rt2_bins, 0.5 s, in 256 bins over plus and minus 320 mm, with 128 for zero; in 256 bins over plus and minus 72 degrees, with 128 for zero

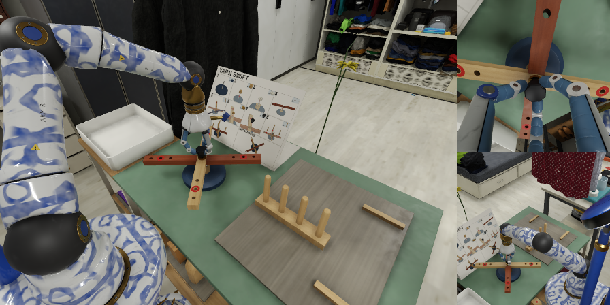R 490 138 942, 0 0 -100, -93 -37 0, 28, tips 0 -20 145, 22 6 145, -16 17 145. Base. Camera 127 -372 1419, 54 56 -63, 70 -72 -4

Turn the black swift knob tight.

0 128 128 128 128 128 128 190 128 118 133 144 130 136 118 139 135 128 128 128
